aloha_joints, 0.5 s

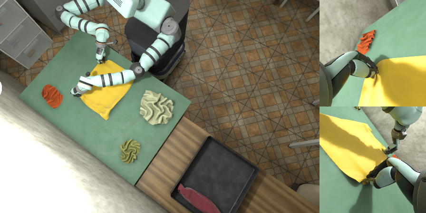R joints 106 56 -65 134 93 -116 127, 515 -53 21, 5 1 -100, 98 18 5, 0, tips 11 31 104, 18 40 105, 6 42 105. L joints 109 22 -48 44 90 -77 17, 765 -38 13, 0 0 -100, -71 70 0, 0, tips 14 -39 104, 18 -49 104, 3 -41 105. Torso joints 39. Base. Camera 798 600 1245, -20 -15 -97, -57 82 -1
[1.902, 0.392, -0.836, 0.776, 1.579, -1.345, 0.304, 0.00, 0.014, -0.039, 0.104, 0.018, -0.049, 0.104, 0.003, -0.041, 0.105, 1.855, 0.969, -1.127, 2.335, 1.629, -2.024, 2.224, 0.00, 0.011, 0.031, 0.104, 0.018, 0.040, 0.105, 0.006, 0.042, 0.105, 0.039, 0.000, 0.000, 0.000]

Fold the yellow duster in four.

[1.903, 0.394, -0.835, 0.780, 1.581, -1.352, 0.311, 0.00, 0.017, -0.068, 0.086, 0.017, -0.030, 0.095, 0.004, -0.030, 0.099, 1.858, 0.970, -1.127, 2.336, 1.633, -2.026, 2.228, 0.00, 0.017, 0.063, 0.086, 0.015, 0.018, 0.092, 0.004, 0.031, 0.098, 0.038, 0.000, 0.000, 0.000]
